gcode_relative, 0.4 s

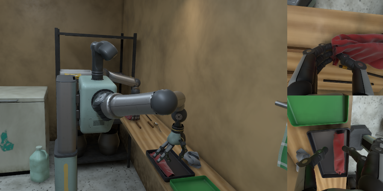R 410 -309 107, 0 0 -100, -100 -1 0, 36, tips 0 -28 145, 23 100 132, 0 26 147, -23 102 129. L 440 579 19, 1 0 -100, -1 100 0, 7, tips 0 11 142, 23 -13 145, 0 -14 145, -23 -15 145. Base. Camera -110 -1334 691, 30 93 -23, 95 -29 6

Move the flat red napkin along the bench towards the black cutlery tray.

T1 G91 G1 X0.0 Y0.0 Z0.0 A0.0 B0.0 C0.0 S36.4
T2 G91 G1 X0.4 Y2.1 Z0.1 A0.0 B0.0 C0.0 S0.0
T2 M100 (thumb) 0.0 -2.8 -0.1
T2 M100 (index) 0.0 1.0 0.0
T2 M100 (middle) 0.0 1.0 0.0
T2 M100 (ring) 0.0 2.1 0.3
